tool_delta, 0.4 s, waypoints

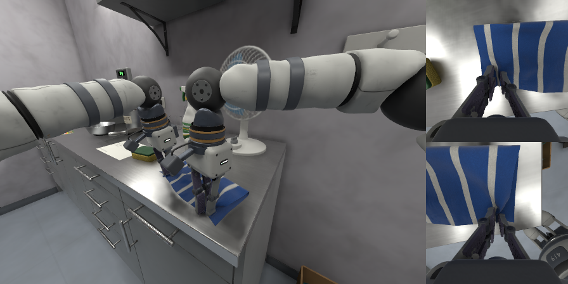R -11 232 241, -1 100 0, 68 1 -73, 8. L -131 229 385, 9 97 20, 69 8 -72, 12. Camera 1161, 0 34 94, 100 0 0

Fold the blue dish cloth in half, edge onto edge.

R501507502499501500521 L500491502499500500518
